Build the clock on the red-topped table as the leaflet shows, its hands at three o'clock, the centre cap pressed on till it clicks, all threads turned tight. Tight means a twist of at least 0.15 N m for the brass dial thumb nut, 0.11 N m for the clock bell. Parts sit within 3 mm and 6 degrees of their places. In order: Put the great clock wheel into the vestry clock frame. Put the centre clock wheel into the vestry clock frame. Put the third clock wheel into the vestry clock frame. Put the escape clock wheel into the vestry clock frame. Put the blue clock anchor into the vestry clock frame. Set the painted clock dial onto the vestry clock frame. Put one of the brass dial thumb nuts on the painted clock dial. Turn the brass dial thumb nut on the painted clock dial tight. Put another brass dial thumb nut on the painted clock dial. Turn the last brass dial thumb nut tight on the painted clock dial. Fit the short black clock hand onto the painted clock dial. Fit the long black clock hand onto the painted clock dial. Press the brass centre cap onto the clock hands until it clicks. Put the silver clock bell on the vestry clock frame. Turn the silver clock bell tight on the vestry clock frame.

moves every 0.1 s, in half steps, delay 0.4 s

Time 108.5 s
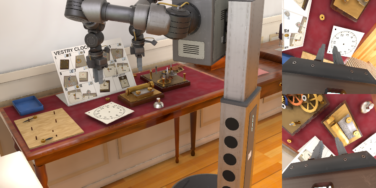C523 R487653682500600500515500401040e516556727 L438653636500600500571500429025e436554582

R503500505 L501498506
hold
hold
hold
hold
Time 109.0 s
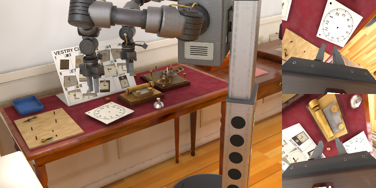C523 R476653664500600500533500405040e497556714 L436653610500600500582500443025e444554557

hold
R497500490500496500530 L499500498500484500540
R495500478500490500500 L498500496500468500540
R488502457502482499500 L499500494502450499540
R482506439502476499500 L497500490502438499539
